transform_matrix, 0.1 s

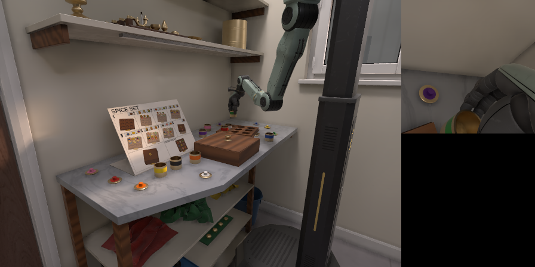R 584 -335 130, 1 -1 -100, 78 -63 1, 44, tips 20 24 148, 31 87 150, 8 87 150, -13 51 68. Base. Camera -236 1053 402, 61 -74 -27, -77 -63 0
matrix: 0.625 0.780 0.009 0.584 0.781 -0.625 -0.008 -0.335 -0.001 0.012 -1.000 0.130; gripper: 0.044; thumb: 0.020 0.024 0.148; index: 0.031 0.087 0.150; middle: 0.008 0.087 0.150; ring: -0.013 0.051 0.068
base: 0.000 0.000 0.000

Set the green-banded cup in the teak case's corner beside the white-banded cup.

matrix: 0.605 0.797 -0.002 0.578 0.797 -0.604 0.005 -0.304 0.003 -0.005 -1.000 0.121; gripper: 0.029; thumb: 0.020 0.034 0.147; index: 0.030 0.081 0.149; middle: 0.008 0.082 0.148
